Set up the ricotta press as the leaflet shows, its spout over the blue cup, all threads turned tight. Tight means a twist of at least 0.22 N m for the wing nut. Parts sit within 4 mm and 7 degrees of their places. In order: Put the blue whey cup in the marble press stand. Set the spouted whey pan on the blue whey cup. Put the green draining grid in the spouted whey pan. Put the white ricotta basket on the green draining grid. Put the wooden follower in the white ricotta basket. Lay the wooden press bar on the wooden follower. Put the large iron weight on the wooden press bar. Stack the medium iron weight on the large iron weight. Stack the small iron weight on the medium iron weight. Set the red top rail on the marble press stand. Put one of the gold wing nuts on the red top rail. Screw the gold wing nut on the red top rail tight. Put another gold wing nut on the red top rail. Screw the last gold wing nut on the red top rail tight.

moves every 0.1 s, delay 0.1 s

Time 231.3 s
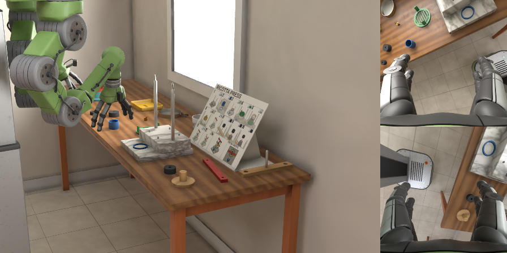C517 R424634709492597523571489570126t518426647i518574647m482574647r482426647e398603631 L372628790544586526507526404126t518574647i518426647m482426647r482574647e350609706

hold
R504498499500498498500 L503502504499498501500
R511496499500495496500 L509507510498495502500
R520493498500492493500 L516513518496490502500
R528489498500489491500 L521518526495486503500
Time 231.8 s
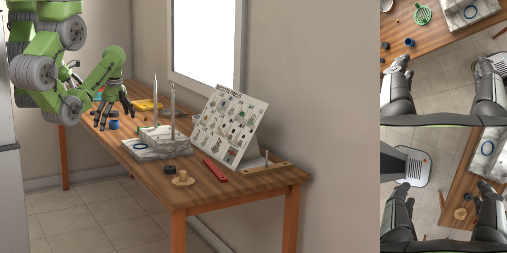C517 R427633709495597523567487573126t518426647i518574647m482574647r482426647e398603632 L374630793541587526511524404126t518574647i518426647m482426647r482574647e349610707

R534487498499487489500 L525522531494484504500
R536486498499486488500e506494512 L527523533494483504500t500499500i500501500m500501500r500499500
R537485498499485488500t500506500i500494500m500494500r500506500e507495511 L528524533495482504500t500494500i500506500m500506500r500494500
R537485497498485489500t500512500i500489500m500489500r500511500e509497513 L528524532496481503500t500489500i500512500m500512500r500488500
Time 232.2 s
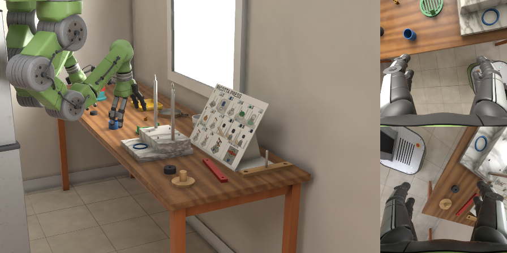C517 R442628708505597522549478584126t518426647i518573647m482573647r482427647e400599636 L384639806530592526532516407126t518573647i518427647m482427647r482573647e348612719

R538484497498485489500t500511500i500489500m500489500r500511500e511496514 L527523531497481502500t500489500i500511500m500511500r500489500
R538484497497484489500t500509499i500490499m500489499r500510499e513498515 L526524530497481501500t500491500i500511500m500511500r500489500e508502517
R538482496497484490500t500506500i500489500m500489500r500511500e516497517 L525524529498481499500t500494500i500511500m500511500r500489500e514501526
R538481496497484491500t500505500i500489500m500489500r500511500e518495517 L524525527498481497500t500495500i500511500m500511500r500489500e508502515
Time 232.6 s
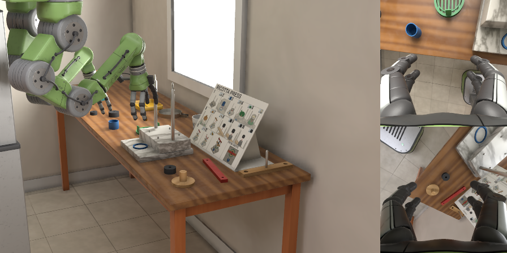C517 R458621707515597521525476594102t518441647i518559647m482558647r482441647e404598642 L395650819520594528556512418102t518559647i518441647m482441647r482558647e353613732

R538481496496484492500t500505500i500488500m500488500r500512500 L524525525498481496500t500495500i500511500m500511500r500489500
R539478496496483492500t500507500i500489500m500489500r500511500 L523524524498481495500t500493500i500511500m500511500r500489500
R539480494495483492500t500508500i500489500m500489500r500511500 L523524522498482495500t500492500i500511500m500511500r500489500
R540479493495483492500t500509500i500488500m500488500r500512500 L521523521498483495500t500491500i500510500m500510500r500490500
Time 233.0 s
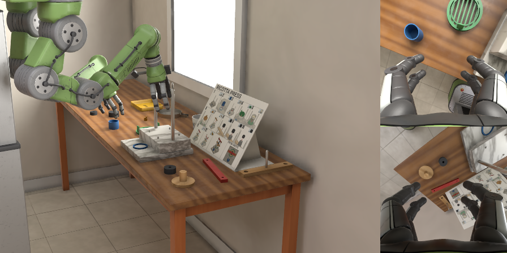C517 R475613706520596520499479598081t518448647i518545647m482545647r482455647e412594648 L405661830517594529576506435081t518552647i518455647m482455647r482545647e359612743

R540479493495483492500t500509500i500488500m500488500r500512500 L518519517499486496500t500491500i500505500m500505500r500495500
R540478493495483492500t500509500i500488500m500488500r500512500 L513514512500490497500t500491500i500504500m500504500r500496500
R538480492495484493500t500509500i500488500m500488500r500512500 L507508506500494498500t500492500
R536481492496485493500t500511500i500494500m500494500r500505500 L503502502500497498500t500498500i500508499m500508499r500492499
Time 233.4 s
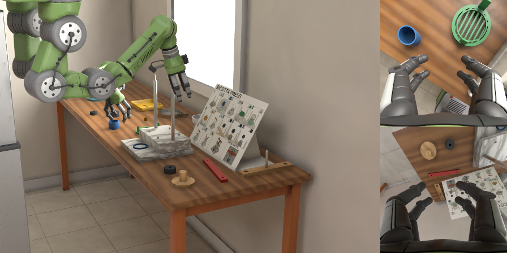C517 R492605704525595518473488596055t518460647i518531647m482530647r482469647e421586653 L412668837516594529586501450062t518540647i518463647m482463647r482537647e364611750

R530484493497488494500t500512500i500494500m500494500r500506500 Lt500489498i500521496m500521496r500479496
R522487495497491495500t500512500 Lt500495499i500504499m500504499r500496499
R512492497498495497500t500504499i500491498m500491498r500509498 Lt500499500i500493501m500493501r500507501
Rt500512496i500479493m500480493r500521493 Lt500504501
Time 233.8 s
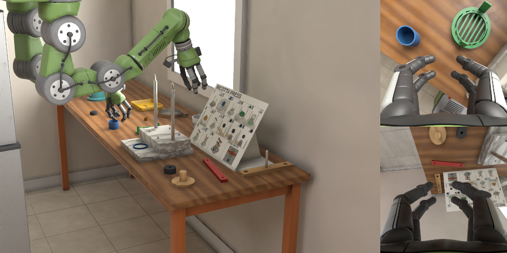C517 R504599702529594518458496591033t518474647i518523647m482523647r482476647e429581655 L413669837517594530587500451042t518532646i518474645m482474645r482526645e365611751

R500499499t500503499i500497499m500497499r500503499
Rt500501501i500507502m500507502r500493502
Rt500497502
hold
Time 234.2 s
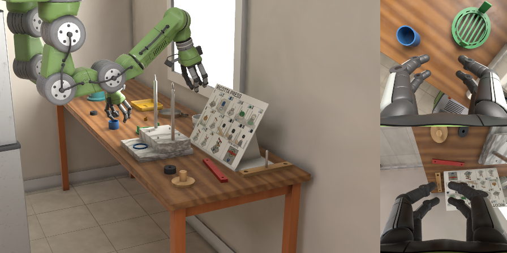C517 R504599702529594518457496590025t518478646i518519646m482519646r482481646e430580656 L413669837517594530587500451055t518536647i518465647m482465647r482535647e365611751

hold
R498500498500499500500 L499498498
hold
hold
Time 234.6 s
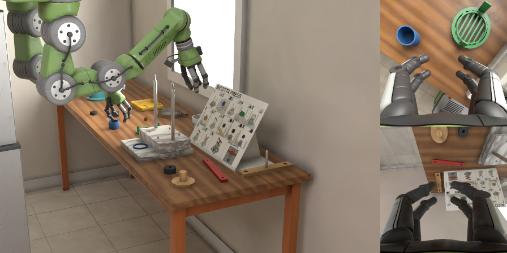C517 R504599701529594518457496590029t518477646i518522647m482522646r482477647e430580656 L413668837517594530587500451055t518536647i518464647m482464647r482536647e365611751

hold
R500499499
B499504499
B496514496
B493527491
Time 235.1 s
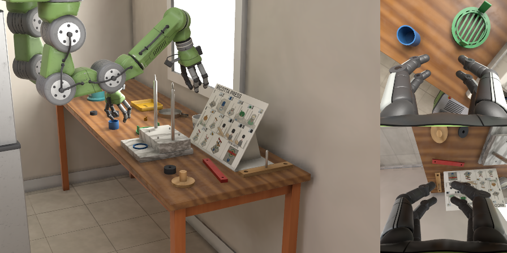C517 R504599701529594518457496590029t518477646i518522647m482522646r482477647e430580656 L413668837517594530587500451055t518536647i518464647m482464647r482536647e364611751

B489539487
B487549485
B485554484
B485556483
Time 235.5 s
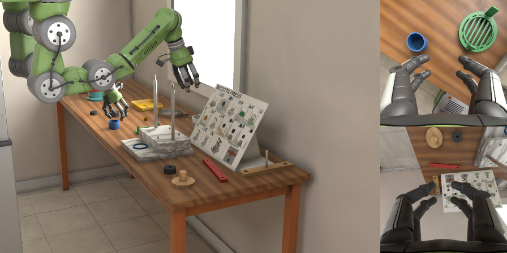C517 R494599706529594517460496591029t518477646i518522647m482522646r482477647e418580664 L407668845518594529585500448055t518536647i518464647m482464647r482536647e356611761

B486553483
B488546485
B491536489
B494524493
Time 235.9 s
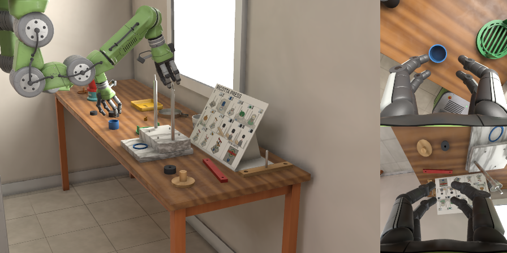C517 R478598717530594515464496593029t518477646i518522647m482522646r482477647e402580677 L398669859520594528583499444055t518536647i518464647m482464647r482536647e344611777

hold
hold
hold
R500500497
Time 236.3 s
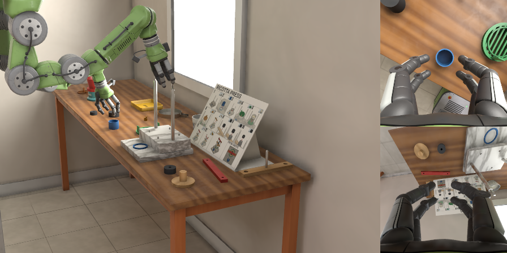C517 R475598720531594515465496594029t518477646i518522647m482522646r482477647e397580680 L396669863520594528582499443055t518536647i518464647m482464647r482536647e341611781

hold
hold
hold
hold
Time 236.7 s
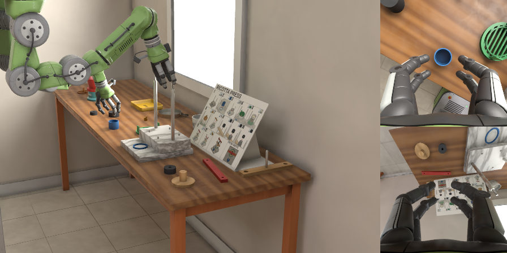C517 R475599719530594515465496594029t518477646i518522647m482522646r482477647e397580680 L397668862520594528582500443055t518536647i518464647m482464647r482536647e341611781

hold
hold
hold
hold
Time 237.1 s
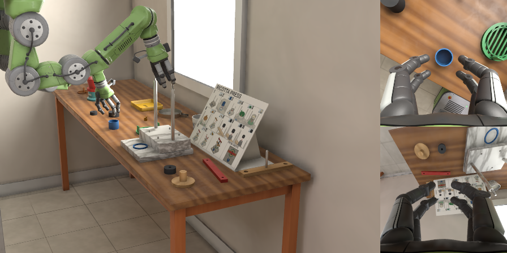C517 R475599719530594515465496594029t518477646i518522647m482522646r482477647e397580680 L397668863520594528582500443055t518536647i518464647m482464647r482536647e341611781

hold
hold
hold
hold
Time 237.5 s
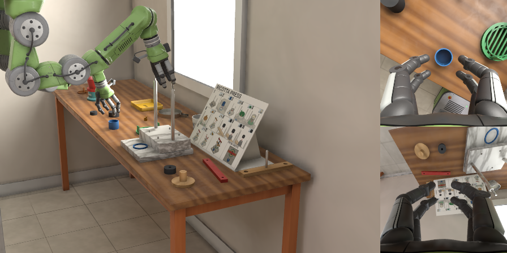C517 R475599719530594515465496594029t518477646i518522647m482522646r482477647e397580680 L397668863520594528582500443055t518536647i518464647m482464647r482536647e341611781

hold
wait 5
L501507502
L504516505
L505523507
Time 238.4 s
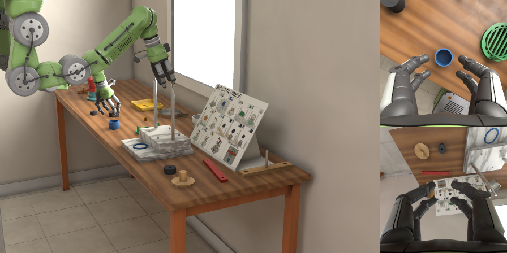C517 R475599719530594515465496594029t518477646i518522647m482522646r482477647e397580680 L397669863520594528582500443055t518536647i518464647m482464647r482536647e341611781

L505525507
L503524505
L501520502
L500515499
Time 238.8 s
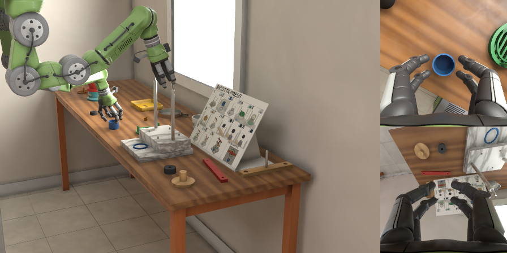C517 R475599719530594515465496594029t518477646i518522647m482522646r482477647e397580680 L399680866519594527582500443055t518536647i518464647m482464647r482536647e344612785

L499511498
L500505499
L499502499
hold
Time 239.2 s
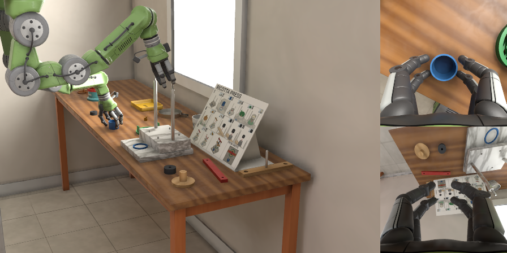C517 R475599719530594515465496594029t518477646i518522647m482522646r482477647e397580680 L399685866520594528582500443055t518536647i518464647m482464647r482536647e344612786

Lt500497500i500503500m500503500r500497500
Lt500495500i500505500m500505500r500495500
Lt500495500i500505500m500505500r500495500
Lt500495500i500505500m500505500r500495500
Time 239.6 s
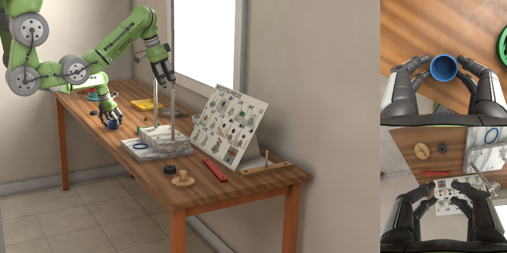C517 R475599719530594515465496594029t518477646i518522647m482522646r482477647e397580680 L399685866520594528582500443049t518532647i518467647m482467647r482533647e344612786

Lt500494500i500505500m500505500r500495500
Lt500494500i500505500m500505500r500495500
Lt500494500i500505500m500505500r500495500
Lt500500499i500501500m500501500r500498500
Lt500495498i500507498m500507498r500493498
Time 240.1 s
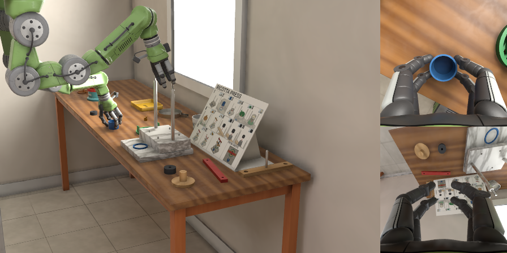C517 R475599719530594515465496594029t518477646i518522647m482522646r482477647e397580680 L399685866520594528582500443039t518527647i518472647m482472647r482527647e344612786

Lt500490497i500514496m500514496r500487496
Lt500486496i500518494m500519494r500483494
hold
Lr500484495
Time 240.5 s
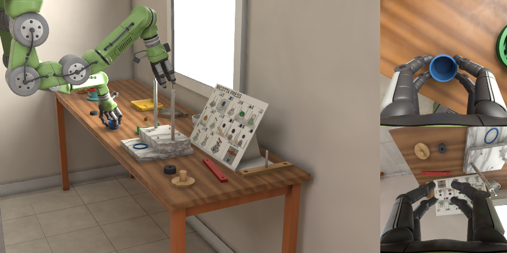C517 R475599719530594515465496594029t518477646i518522647m482522646r482477647e397580680 L399685866520594528582500443035t519525646i518474646m482473646r482526646e344612786

Lm500517495
hold
L500498499
L500490499
L500481498
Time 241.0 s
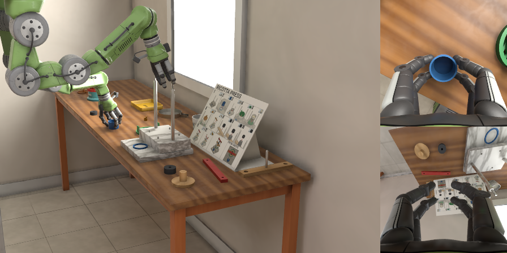C517 R475599719530594515465496594029t518477646i518522647m482522646r482477647e397580680 L399685866520594528582500443035t519525646i518474646m482474646r482525646e344612786

L500477495500501500500
L502477490500503500500
L504481481500506500500
L507485472500508500500
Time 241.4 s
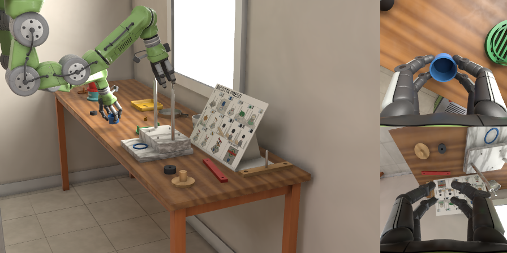C517 R475599719530594515465496594029t518477646i518522647m482522646r482477647e397580680 L400676863520594528581500441034t519524646i518475646m482474646r482525646e343612783

L510489461499511501500
L513491453499514501500
L513492448500515500500
L513493447500515499500
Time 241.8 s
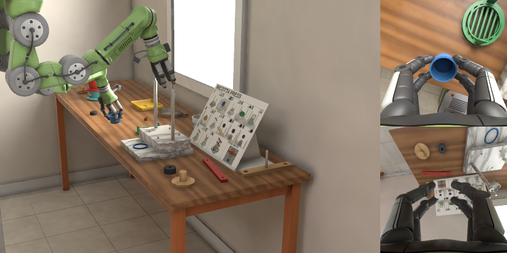C517 R475599719530594515465496594029t518477646i518522647m482522646r482477647e397580680 L405672847524594524569500428034t519524646i518475646m482474646r482525646e340613775

L512494447499514500500
L512494447499512500500
L512495447499511500500
L511496447499511500500
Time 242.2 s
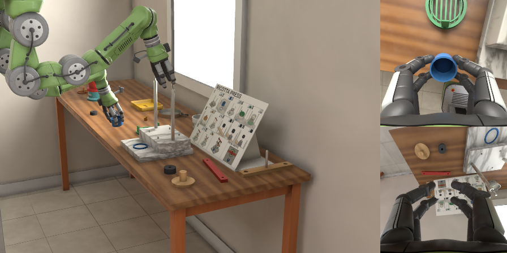C517 R475599719530594515465496594029t518477646i518522647m482522646r482477647e397580680 L410669825528594519555501417034t519524646i518475646m482474646r482525646e334615764

L510496446499511500500e487503485
L509495446499511500500e487503487
L509495446499511500500e488501489
L510494447499512499500e490499492
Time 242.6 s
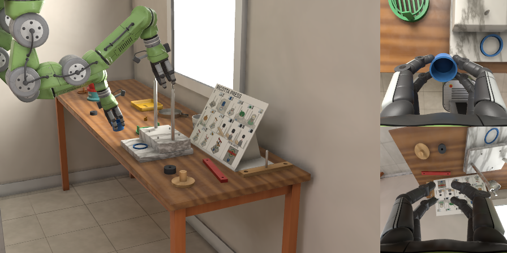C517 R475599719530594515465496594029t518477646i518522647m482522646r482477647e397581680 L414667803531594515542501409034t519524646i518475646m482474646r482525646e328616757

L510495448499512499500e493499494
L511497452499511500500e497500497
L514500461499509500500
L518502473499507500500
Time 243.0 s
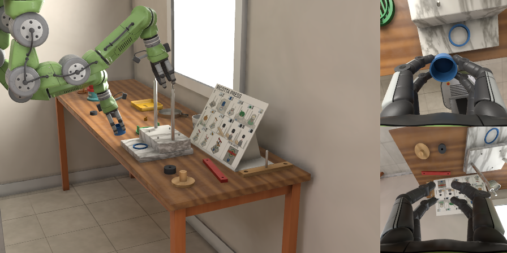C517 R475599719530594515465496594029t518477646i518522647m482522646r482477647e397580680 L419665782533594509527501404033t519524646i518475646m482474646r482525646e325615754

L517503486
L514503495500502499500
L508503499500501499500
L504501500
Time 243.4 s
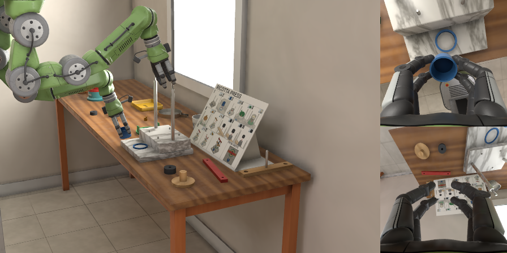C517 R475599719530594515465496594029t518477646i518522647m482522646r482477647e397580680 L426667777533594508522500402033t519524646i518475646m482474646r482525646e329615755

hold
hold
hold
hold
hold
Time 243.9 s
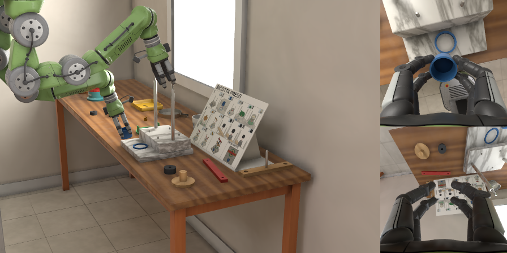C517 R475599719530594515465496594029t518477646i518522647m482522646r482477647e397580680 L426667777534594507522500402033t519524646i518475646m482474646r482525646e330615755

Lt499490497i501516496m501517495r501484496
L499500500
hold
Lt499489497i501515496m501516495r501484495
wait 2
L508503501i501515496m501516495r501484495
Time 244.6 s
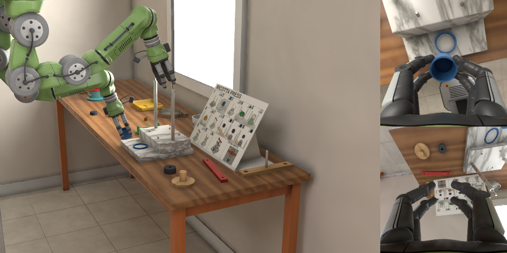C517 R475599719530594515465496594029t518477646i518522647m482522646r482477647e397580680 L426667777534594507522500402034t519524646i518475646m482474646r482525646e330616755

L518507502i501515496m501516495r501484495
L525511503i501515496m501516495r501484495
L528512503i501515496m501516495r501484495
L525511503i501515496m501516495r501484495
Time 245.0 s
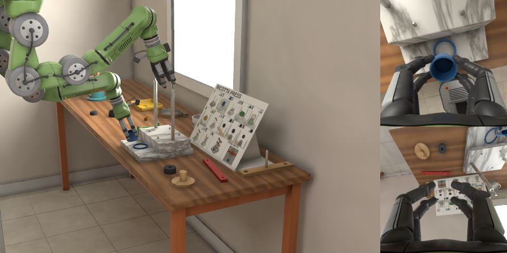C517 R475599719530594515465496594029t518477646i518522647m482522646r482477647e397580680 L434671778533594507522500402034t519524646i518475646m482474646r482525646e337616757

L519511503i501515496m501516495r501484495
L510512501i501515496m501516495r501484495
L503511500i501515496m501516495r501484495
L499510500i501515496m501516495r501484495
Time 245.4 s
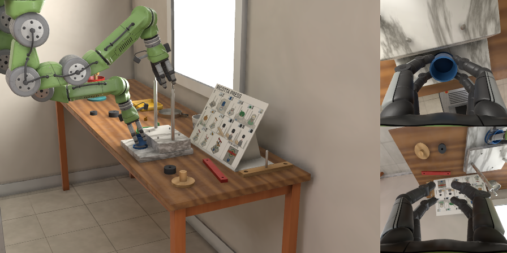C517 R475599719530594515465496594029t518477646i518522647m482522646r482477647e397580680 L442676779533594507522500402034t519524646i518475646m482474646r482525646e345615758

L499507500i501515496m501516495r501484495
L499504500i501515496m501516495r501484495
Li501516495m501516495r501485495
Li501516495m501516495r501485495
Li501516495m501516495r501485495
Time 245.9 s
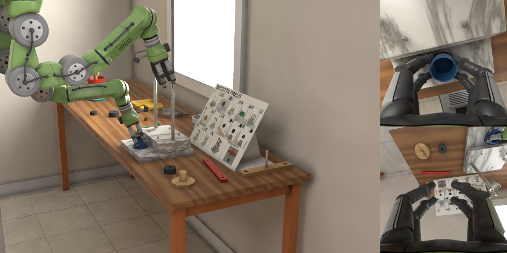C517 R475599719530594515465496594029t518477646i518522647m482522646r482477647e397580680 L442678779534594508522500402034t519524646i518475646m482474646r482525646e345616758

Li501516496m501516496r501485496
L498495500i501515496m501516496r501485496
L498487500i501515496m501516496r501485496
L500480500i502516495m501517495r501484496
L499479499i502516496m502517495r502484496
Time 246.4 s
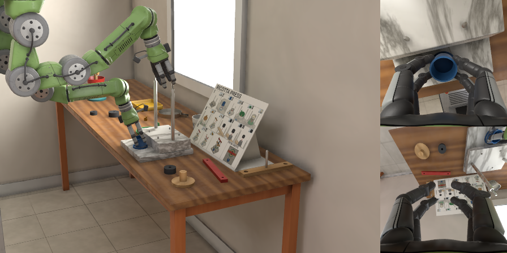C517 R475599719530594515465496594029t518477646i518522647m482522646r482477647e397581680 L442676779534594507522500402034t519524646i518475646m482474646r482525646e345615758

L498481499i502516496m502516495r502484496
L497483499i502515495m502516495r502484495
L492489499i502516495m502516495r502484495
L486495497i502516495m502517495r502484495
